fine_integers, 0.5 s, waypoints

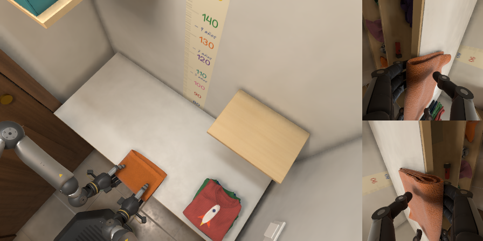R 539 -98 19, 78 10 -61, -62 5 -78, 42, tips 0 -31 145, 23 28 147, 0 29 147, -23 29 147. L 538 49 19, 78 -10 -61, 62 5 78, 43, tips 0 31 145, 23 -30 147, 0 -30 146, -23 -30 147. Base. Camera 582 -281 1176, 28 21 -94, 62 -79 1
53923,-9805,1873,-16423,16495,-6991,4235,0,-3114,14496,2303,2842,14671,0,2891,14661,-2303,2863,14666,53792,4918,1879,16453,16488,6954,4256,0,3060,14462,2303,-2992,14664,0,-2966,14642,-2303,-3000,14663,0,0,0

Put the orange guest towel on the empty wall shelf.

53404,-9763,2065,-16423,16526,-6987,2334,0,-2096,14495,2303,1832,14673,0,1889,14659,-2303,1859,14666,53312,4825,2031,16463,16506,6931,2491,0,2214,14460,2303,-1952,14662,0,-1928,14641,-2303,-1965,14662,-10,-1,0
